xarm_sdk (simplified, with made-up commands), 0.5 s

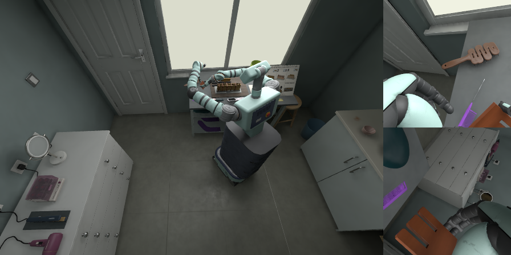R 626 74 929, 83 25 -50, -35 93 -12, 49, tips 12 8 105, 17 70 105, 4 71 105. L 640 114 983, -26 -29 -92, -90 -28 35, 13, tips 13 -22 104, 13 -56 105, 5 -37 63. Base. Camera -397 812 1996, 49 -28 -82, -54 -84 -4
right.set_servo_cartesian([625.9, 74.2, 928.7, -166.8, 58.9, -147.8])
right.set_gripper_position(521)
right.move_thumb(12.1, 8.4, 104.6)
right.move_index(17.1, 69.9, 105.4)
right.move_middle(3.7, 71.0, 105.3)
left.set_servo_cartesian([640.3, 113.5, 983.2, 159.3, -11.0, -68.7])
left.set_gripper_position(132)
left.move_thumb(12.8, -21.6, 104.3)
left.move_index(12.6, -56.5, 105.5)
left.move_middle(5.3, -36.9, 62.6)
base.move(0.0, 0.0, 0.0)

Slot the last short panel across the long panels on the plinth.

right.set_servo_cartesian([621.1, 85.9, 924.6, -162.5, 60.9, -142.0])
right.set_gripper_position(368)
right.move_thumb(14.1, 22.4, 103.6)
right.move_index(16.9, 61.3, 104.6)
right.move_middle(3.8, 66.7, 104.5)
left.set_servo_cartesian([644.1, 108.4, 989.3, 159.2, -9.8, -67.2])
left.move_thumb(13.0, -21.8, 104.2)
left.move_index(12.5, -56.8, 105.5)
left.move_middle(5.3, -36.8, 63.1)
base.move(0.0, -0.2, 0.0)
